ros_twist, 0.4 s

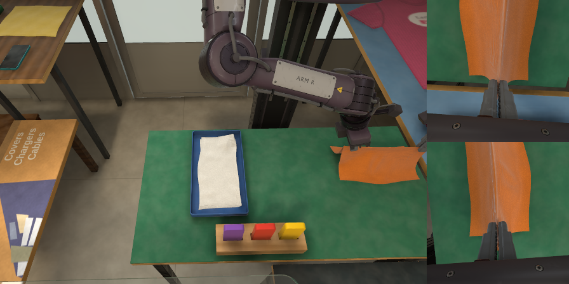R 220 181 878, -2 35 -93, 100 6 1, 2. L 209 386 875, 0 0 -100, -100 -6 0, 2. Base. Camera 693 -198 1539, -57 -4 -82, -7 100 0

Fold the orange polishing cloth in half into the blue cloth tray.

right_twist: {linear: {x: -0.004, y: -0.139, z: 0.157}, angular: {x: 0.01, y: -0.21, z: -0.40}}
right_gripper: {position: 0.005}
left_twist: {linear: {x: 0.075, y: -0.131, z: 0.158}, angular: {x: 0.01, y: -0.15, z: -0.40}}
left_gripper: {position: 0.000}
cmd_vel: {linear: {x: 0.000, y: 0.000}, angular: {z: 0.000}}
